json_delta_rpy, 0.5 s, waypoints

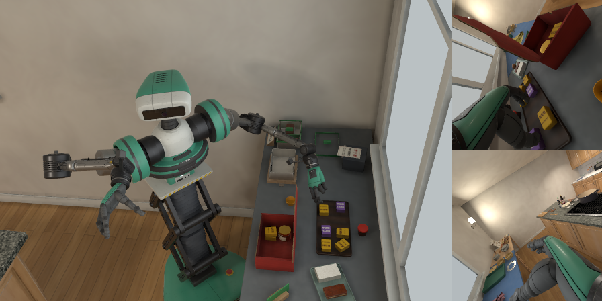R 494 -401 627, 95 3 -31, 5 -100 4, 96, tips 15 -12 123, 21 106 124, 4 106 125, -13 107 122, -28 104 102. L 425 486 101, 33 23 -91, -70 72 -7, 65, tips 15 -7 124, 24 -87 125, 7 -87 125, -10 -40 66, -22 -39 60. Base. Camera 1446 -565 1607, -67 38 -64, 56 82 -10

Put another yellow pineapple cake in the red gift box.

{"right": {"position": {"x": -0.1, "y": 0.1, "z": 0.1}}, "left": {"position": {"x": 23.1, "y": 6.6, "z": -22.8}, "rotation": {"roll": 1.2, "pitch": -0.7, "yaw": 0.2}, "thumb": {"thumb_x": 0.1, "thumb_y": 0.3, "thumb_z": 0.0}, "index": {"index_x": 0.0, "index_y": -0.5, "index_z": 0.0}, "middle": {"middle_x": 0.0, "middle_y": -0.2, "middle_z": 0.0}, "ring": {"ring_x": 0.0, "ring_y": 0.0, "ring_z": 0.1}, "little": {"little_x": 0.6, "little_y": -0.7, "little_z": -0.8}}, "base": {"forward": 0.0, "left": -0.1, "turn_left": 0.0}}
